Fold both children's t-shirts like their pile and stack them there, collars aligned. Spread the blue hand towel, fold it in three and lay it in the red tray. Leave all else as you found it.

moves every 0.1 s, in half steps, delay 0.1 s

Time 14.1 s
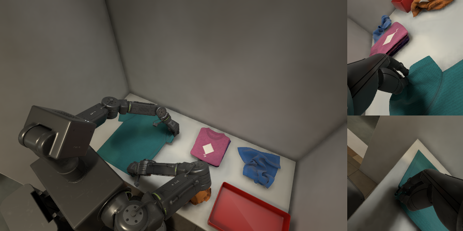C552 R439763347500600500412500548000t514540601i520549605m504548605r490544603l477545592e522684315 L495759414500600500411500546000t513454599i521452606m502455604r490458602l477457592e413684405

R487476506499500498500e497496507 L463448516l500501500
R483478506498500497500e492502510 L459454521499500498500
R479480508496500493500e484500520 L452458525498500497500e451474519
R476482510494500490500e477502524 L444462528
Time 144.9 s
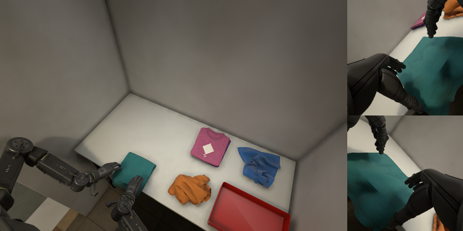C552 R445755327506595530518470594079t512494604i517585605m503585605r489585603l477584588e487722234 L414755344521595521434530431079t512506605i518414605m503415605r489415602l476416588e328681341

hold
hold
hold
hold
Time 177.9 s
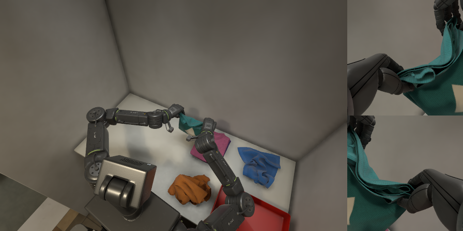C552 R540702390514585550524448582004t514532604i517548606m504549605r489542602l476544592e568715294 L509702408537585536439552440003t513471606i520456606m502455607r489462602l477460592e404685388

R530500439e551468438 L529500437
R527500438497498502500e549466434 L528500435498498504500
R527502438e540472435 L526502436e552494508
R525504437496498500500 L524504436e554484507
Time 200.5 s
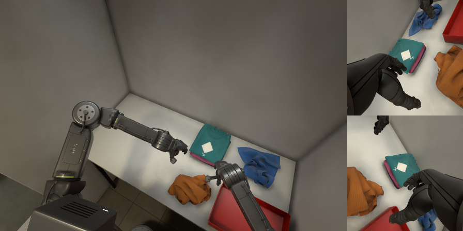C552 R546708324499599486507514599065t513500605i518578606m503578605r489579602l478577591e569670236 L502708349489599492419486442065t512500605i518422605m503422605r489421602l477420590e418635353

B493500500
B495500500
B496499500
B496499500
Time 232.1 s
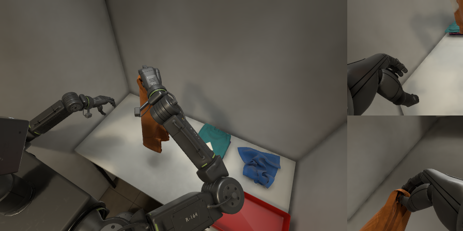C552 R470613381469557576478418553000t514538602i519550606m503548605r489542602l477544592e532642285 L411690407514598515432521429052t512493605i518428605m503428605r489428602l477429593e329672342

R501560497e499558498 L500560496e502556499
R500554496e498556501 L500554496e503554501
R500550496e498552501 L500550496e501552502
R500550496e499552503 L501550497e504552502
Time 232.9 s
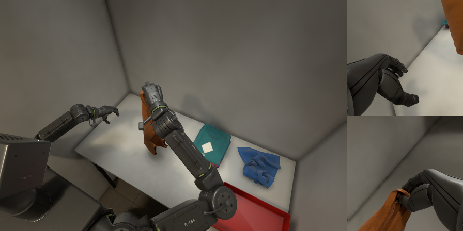C552 R470633381469557576478418553000t514538602i519550606m503548605r489542602l477544592e532661285 L411709407514598515432521429052t512493605i518428605m503428605r489428602l477429593e329690342

R498536497e500540504 L499536498e501546506
Re500524504 Le501530506
L501506497
hold
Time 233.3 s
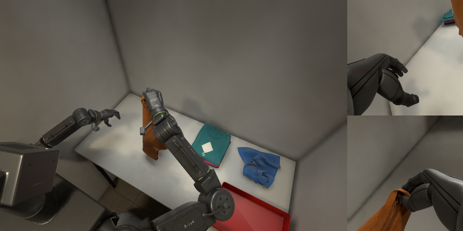C552 R470639381469557576478418553000t514538602i519550606m503548605r489542602l477544592e532668285 L411716407514598515432521429052t512493605i518428605m503428605r489428602l477429593e329698343

hold
hold
hold
R501500497
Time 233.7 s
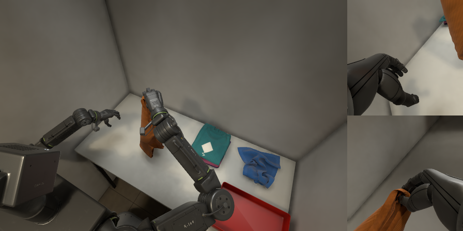C552 R470639381469557576478418553000t514538602i519550606m503548605r489542602l477544592e532669285 L411716407514598515432521429052t512493605i518428605m503428605r489428602l477429593e329698343

hold
hold
hold
hold
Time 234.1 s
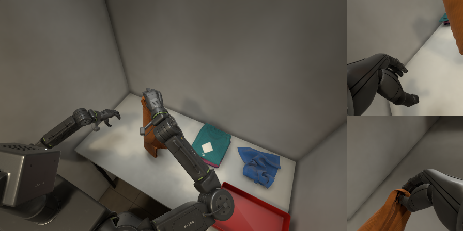C552 R470640381469557576478418553000t514538602i519550606m503548605r489542602l477544592e532669285 L411716407514598515432521429052t512493605i518428605m503428605r489428602l477429593e329698343

hold
hold
hold
hold
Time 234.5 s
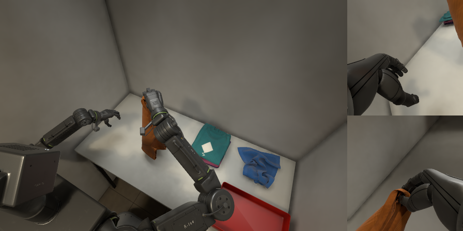C552 R470640381469557576478418553000t514538602i519550606m503548605r489542602l477544592e532669285 L411716407514598515432521429052t512493605i518428605m503428605r489428602l477429593e329698343

hold
hold
hold
hold
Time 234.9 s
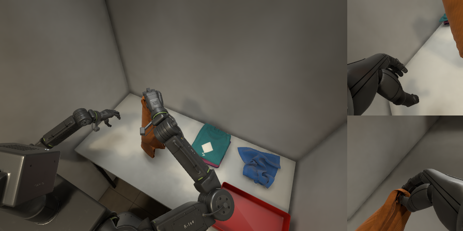C552 R470640381469557576478418553000t514538602i519550606m503548605r489542602l477544592e532669285 L411716407514598515432521429052t512493605i518428605m503428605r489428602l477429593e329698343

hold
hold
hold
hold
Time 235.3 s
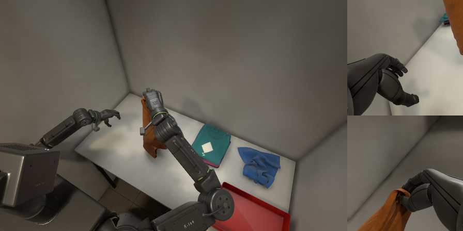C552 R470640381469557576478418553000t514538602i519550606m503548605r489542602l477544592e532669285 L411716407514598515432521429052t512493605i518428605m503428605r489428602l477429593e329698343

hold
hold
hold
hold
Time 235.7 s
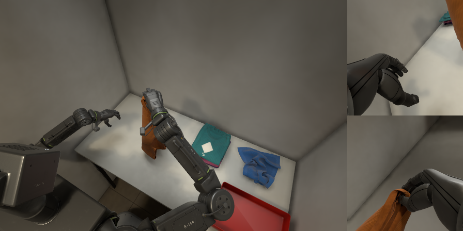C552 R470640381469557576478418553000t514538602i519550606m503548605r489542602l477544592e532669285 L411716407514598515432521429052t512493605i518428605m503428605r489428602l477429593e329698343

hold
hold
hold
hold
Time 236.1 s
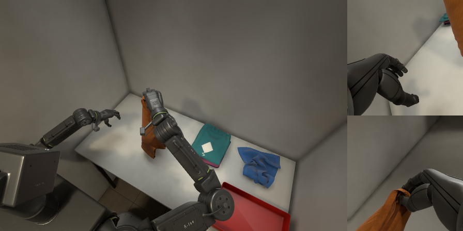C552 R470640381469557576478418553000t514538602i519550606m503548605r489542602l477544592e532669285 L411716407514598515432521429052t512493605i518428605m503428605r489428602l477429593e329698343

hold
hold
hold
hold
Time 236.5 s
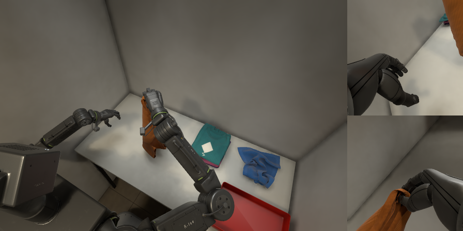C552 R470640381469557576478418553000t514538602i519550606m503548605r489542602l477544592e532669285 L411716407514598515432521429052t512493605i518428605m503428605r489428602l477429593e329698343

hold
hold
hold
hold
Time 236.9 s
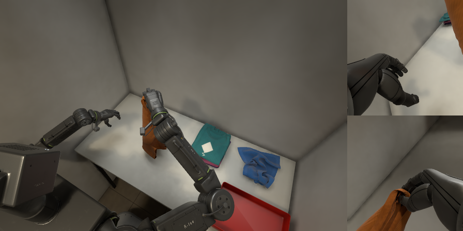C552 R470640381469557576478418553000t514538602i519550606m503548605r489542602l477544592e532669285 L411716407514598515432521429052t512493605i518428605m503428605r489428602l477429593e329698343

hold
hold
hold
hold
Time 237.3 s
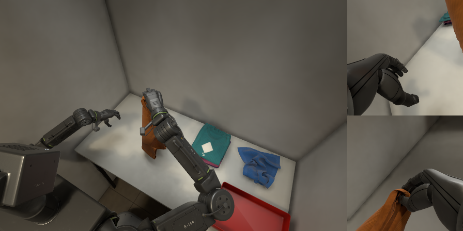C552 R470640381469557576478418553000t514538602i519550606m503548605r489542602l477544592e532669285 L411716407514598515432521429052t512493605i518428605m503428605r489428602l477429593e329698343

hold
hold
hold
hold
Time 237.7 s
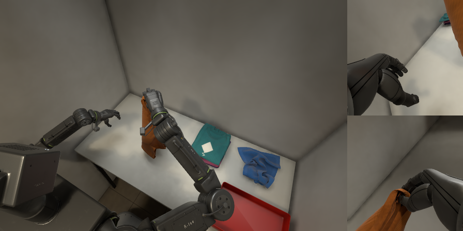C552 R470640381469557576478418553000t514538602i519550606m503548605r489542602l477544592e532669285 L411716407514598515432521429052t512493605i518428605m503428605r489428602l477429593e329698343

hold
hold
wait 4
B496500500
B483499500
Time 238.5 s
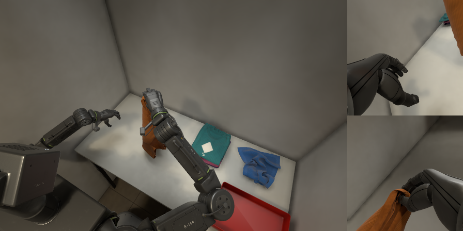C552 R470640381469557576478418553000t514538602i519550606m503548605r489542602l477544592e532669285 L411716407514598515432521429052t512493605i518428605m503428605r489428602l477429593e329698343

B468498500
B457497500
Rm501493497 B457498500
B466498500
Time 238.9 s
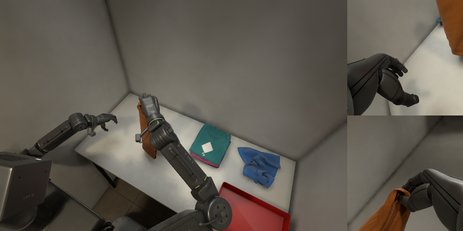C552 R465640371469558576478418553000t514538602i519550606m503548605r489542602l477544592e528669275 L406717397514598515432520429052t512493605i518428605m503428605r489428602l477429593e324698332

B482499500
hold
hold
hold
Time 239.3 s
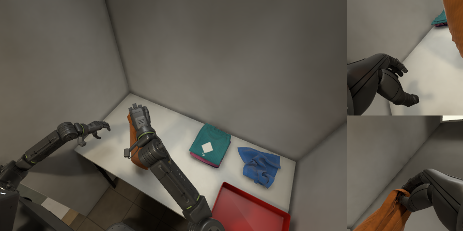C552 R460639360469557576478418553000t515538602i519550606m504548605r489542602l477544592e523669266 L401716387515598515433521429052t512493605i518428605m503428605r489428602l477429593e321698324

hold
L493492485
hold
hold
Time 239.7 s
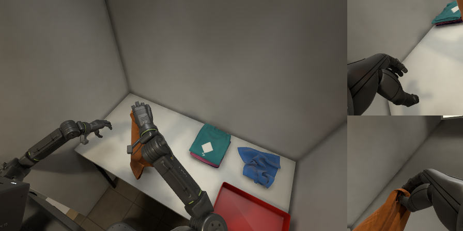C552 R461639362469557576478418553000t515538602i519550606m504548606r489542602l477544592e524669267 L402716388514598515432521429052t512493605i518428605m503428605r489428602l477429593e320698324

hold
hold
hold
hold
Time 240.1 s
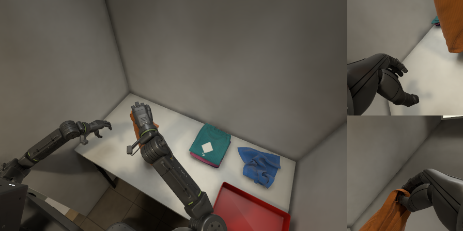C552 R461640363469558576479418553000t515538602i519549606m504548606r489542602l477544592e524669267 L402717389514598515432521429052t512493605i518428605m503428605r489428602l477429593e321698324

hold
hold
hold
hold
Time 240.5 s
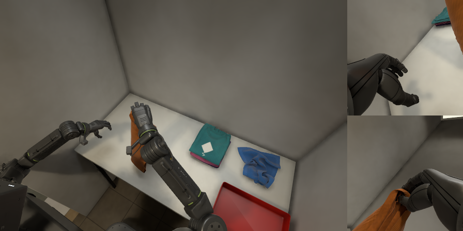C552 R461639362469557576478418553000t515538602i519550606m504548606r489542602l477544592e524669267 L402716388514598515432521429052t512493605i518428605m503428605r489428602l477429593e320698324

hold
hold
hold
hold
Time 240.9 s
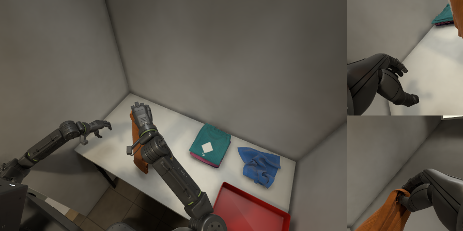C552 R461640362469557576478418553000t515538602i519550606m504548606r489542602l477544592e524669267 L402716388514598515432521429052t512493605i518428605m503428605r489428602l477429593e320698324

hold
hold
R487508487
R471518476497500499500
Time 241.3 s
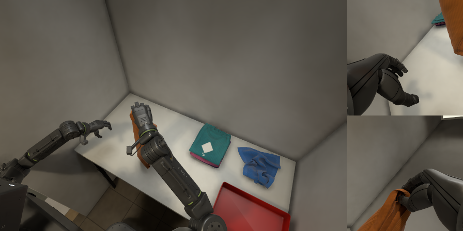C552 R461640362469557576478418553000t515538602i519550606m504548606r489542602l477544592e524669267 L402716388514598515432521429052t512493605i518428605m503428605r489428602l477429593e320698324

R453536466493502497500
R445548461492502495500
R451562467490504495500
R464568476488504496500
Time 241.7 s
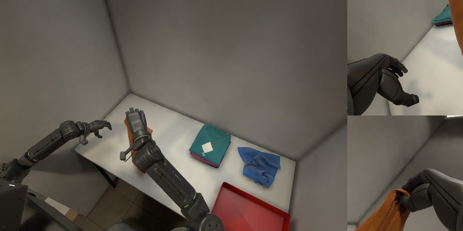C552 R455645358470560574478420556000t514538602i519549606m504548606r489542602l477544592e522673267 L402716388514598515432521429052t512493605i518428605m503428605r489428602l477429593e320698324

R481576488485506495500
R494582499484508493500
R504586510482512494500
R508586516481512493500
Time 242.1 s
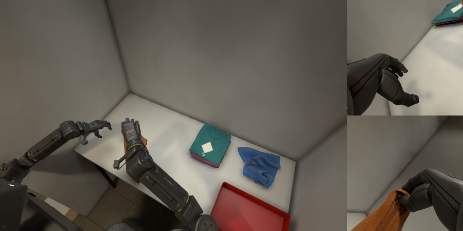C552 R450658355475566570478425563000t514538602i519549606m504548606r489542602l477544592e519680267 L402716388514598515432521429052t512493605i518428605m503428605r489428602l477429593e320698324

R512582523482512494500
R517578532482512494500e489514505
R523574540482512494500
R527570547482512494500
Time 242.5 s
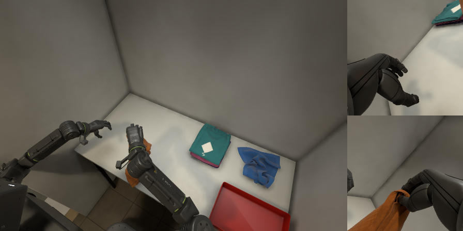C552 R452673359482574564480433572000t514538602i519549606m504548606r489542602l477544592e516685267 L402716388514598515432521429052t512493605i518428605m503428605r489428602l477429593e320698324

R530568552483512496500
R531568554486512497500
R530566552486512497500
R530564552489512497500
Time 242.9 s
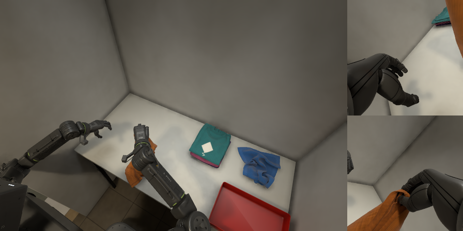C552 R457686368488581558484441579000t514538602i519549606m504548605r489542602l477544592e514686270 L402716388514598515432521429052t512493605i518428605m503428605r489428602l477429593e320698324

R530562552489512497500
R531562554489512497500
R531562554490512499500
R532562555490512499500t501514494
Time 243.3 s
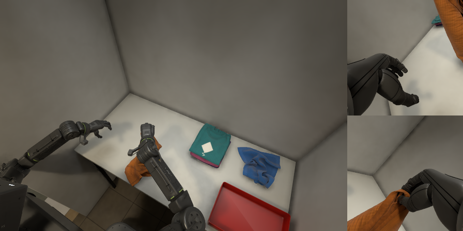C552 R463697378493585552488447584000t514538602i519549606m504548605r489542602l477544592e510688274 L402716388514598515432521429052t512493605i518428605m503428605r489428602l477429593e320698324

R532562555490514499500
R532560555492514498500e467498537
R531558556492514498500i498486495
R532558555493514500500
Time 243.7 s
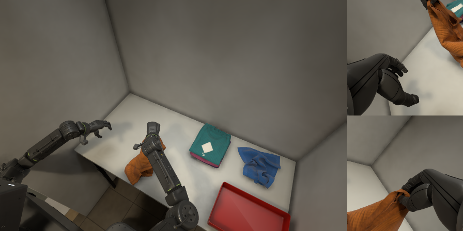C552 R467707386496588547494452588000t514538602i519549606m504549606r489542602l477544592e504689279 L402716388514598515432521429052t512493605i518428605m503428605r489428602l477429593e320698324

R532560555493514500500l500499500
R531558554493516500500t501515493
R527548547494514499500r500499500
R521536537496510500500
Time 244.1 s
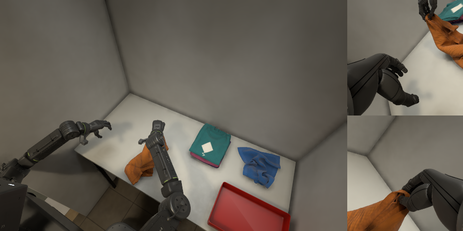C552 R473718397500590543501457590000t514537602i518549606m504548606r489542602l476544592e497688286 L402716388514598515432521429052t512493605i518428605m503428605r489428602l477429593e320698324

R513520520497506499500
hold
hold
hold
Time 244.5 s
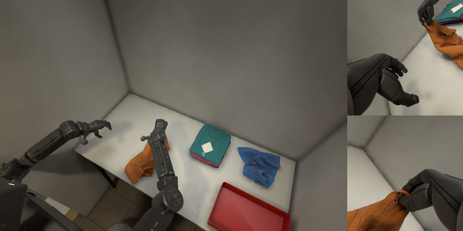C552 R476724403503592540506460591000t514537602i518549606m504548606r489541602l477543592e492687290 L402716388514598515432521429052t512493605i518428605m503428605r489428602l477429593e320698324

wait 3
R501496497
hold
R501496497
hold
hold
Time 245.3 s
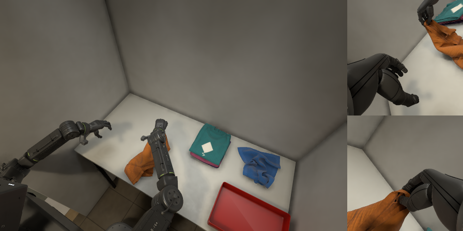C552 R476724403503592540506460591000t514537602i518549606m504548606r489541602l477543592e491687291 L402716388514598515432521429052t512493605i518428605m503428605r489428602l477429593e320698324

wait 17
L510504482498500501500
L523512465498500504500t500501500r500501500l500498499
L539524442496500505500t500496500i500502500m500501500
L552534425494498506500t500499500r500501500l499497499
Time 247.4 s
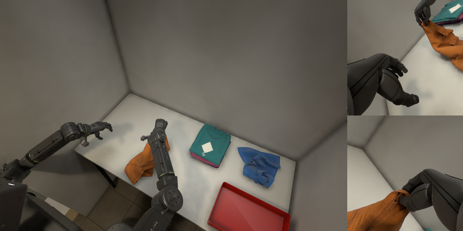C552 R476724403503592540506460591000t514537602i518549606m504548606r489541602l477543592e491687291 L404718385513598514432519429052t512493605i518428605m503428605r489428602l478430593e321699323

L560540415494498506500t500495500i500502500m500502500l499497499
L563544411494498506500t500500499r500501500l499496499
L562546414494498506500t500496500i500502500l499498499
L562548414493498507500t500501500i500500499r500502500l499497499
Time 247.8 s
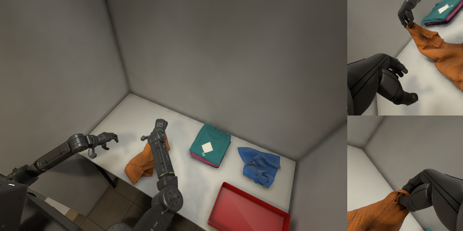C552 R477724403503592540506460591000t514537602i518549606m504548606r489541602l477543592e491687291 L414725371510599511433514428047t513490604i517430605m503430605r489429602l477429593e327706320

L561548417492498505500i500501500m500501500r500501500l499499499
L561550417493498504500t500501500m501500500r500502500l500497499
L561552417493498504500m500502500r500501500l500500499
L559554421496498505500m499500500r500501500l500496499
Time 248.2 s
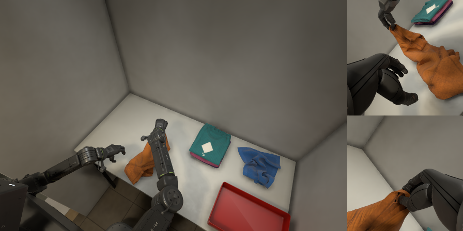C552 R476724403503592540506460591000t514537602i518549606m504548606r489541602l477543592e491687291 L423733359507600507433510426046t512490605i517431605m503430605r489431602l477431593e336714315

L551548430496498505500t500495500i500503500m500501500l499499498
L538538448t500499500i500501500m500501500l499499499
L522520467498498501500l499499499
L509510485t500502500l500500499
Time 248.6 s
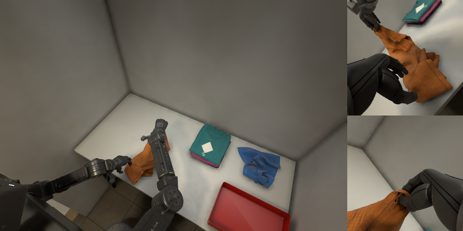C552 R477724403503591540506460591000t514537602i518549606m504548606r489541602l477543592e491687291 L432742346504600505434506425042t513487605i517433605m503432605r489431602l477430592e344720308

L503502493
hold
hold
L504506491504504495500t500498500i500502500m500502500r500502500l500502500
L508514483513508490500t500495500i500503500m500501500r500506500l500505500
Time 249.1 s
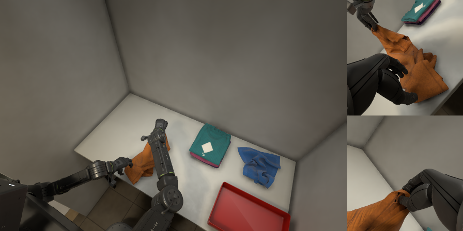C552 R477724403503591540506460591000t514537602i518549606m504548606r489541602l477543592e491687291 L433743345504600504434506425044t512489605i517433605m503432605r489431602l477431591e346721306

L512528474519514481500t500498500i500502500m500502500r500502500l500503500
L516536469524516478500t500495500i500505500m500505500r500505500l500505500
L517544466525516475500t500496500i500505500r500504500
L517546471525514475500t500496500m500505500r500504500
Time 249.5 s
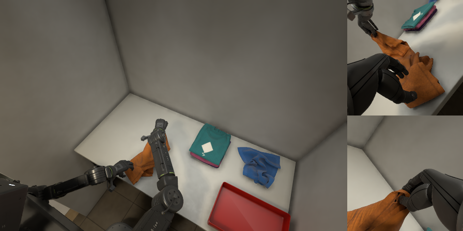C552 R477724403503591540506460591000t514537602i518549606m504548606r489541602l477543592e491687291 L435747342513598513431518430037t513485605i517436605m503435605r489436602l477435591e341721302

L513548475521510477500t500496499i500503499m500501499
L510548482518506479500t501489498i500506499m500503500r500501500
L507550489516504480500t500498500i500501500m500501500
L507550493514502484500t500495499i500503500m500502500
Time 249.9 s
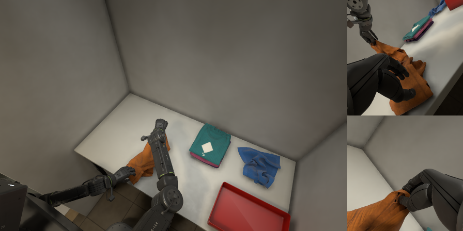C552 R477724403503591540506460591000t514537602i518549606m504548606r489541602l477543592e491687291 L438755339527593524430536438025t513479604i517442605m503439605r489439602l477438591e337721293

L505544497510502489500t499505501i500497501m500501500
L503536498
L502524499
L500514500t500502500i500499500m500499500
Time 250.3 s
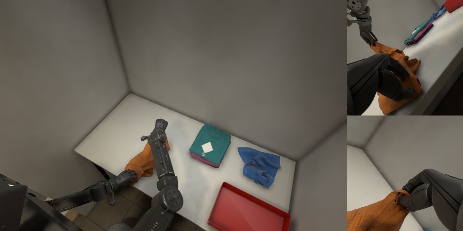C552 R477724403503591540506460591000t514537602i518549606m504548606r489541602l477543592e491687291 L439762338534589529432545442024t513478604i517442605m503441605r489440602l477438591e339722286

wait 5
Lt500502500
hold
hold
hold
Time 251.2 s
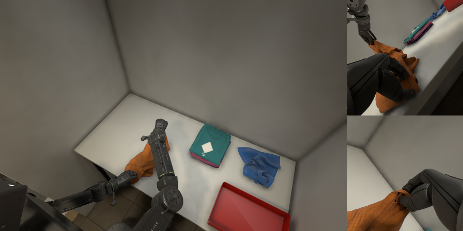C552 R477724403503591540506460591000t514537602i518549606m504548606r489541602l477543592e491687291 L440764338534589530432545442028t512480605i517440606m503440605r489440602l477438591e340722285

Lt500501501
hold
Lt501502501
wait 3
L499504498498500501500t500499500i500501500r500503500l500503500
L501506497498500504500t500493499i500504499m500501500r500506500l500507500
L501506497496500505500t501486496i500508498m500503499
L502504499494500506500t502480493i500512497m500506498r500504500
